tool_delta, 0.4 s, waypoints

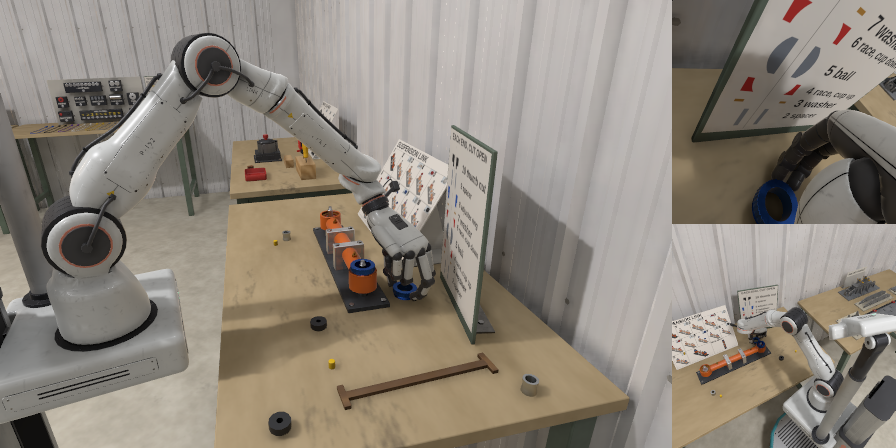R 152 523 875, -1 100 -1, 68 0 -74, 53, tips 21 28 177, 34 101 178, 8 103 178, -14 57 94, -30 55 85. Base. Camera 549, -1 38 93, 100 3 0

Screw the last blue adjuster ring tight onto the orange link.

R500500500500500500482t501518497i499493498m500491498r500500493l501502493 B500500500
